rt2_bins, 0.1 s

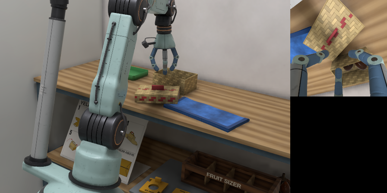R 452 79 120, 4 -5 -100, 82 57 0, 52, tips 0 -34 147, 29 17 146, -30 17 147. Base. Camera -813 -689 536, 78 53 -34, 57 -82 4

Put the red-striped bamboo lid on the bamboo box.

0 119 128 128 127 127 119 162 128 128 128 128 128 128 128 128 128 128 128 128
